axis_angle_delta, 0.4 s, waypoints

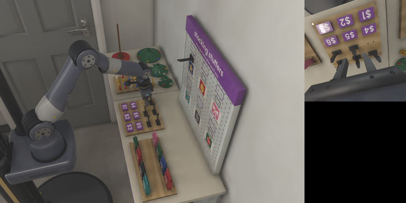R 575 178 107, 5 5 -100, 1 100 5, 44. Base. Camera 335 -869 1177, 18 68 -71, 97 -26 0

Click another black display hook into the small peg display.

position: -0.2 0.0 -0.6; rotation: -0.73 0.64 -0.22 4.0
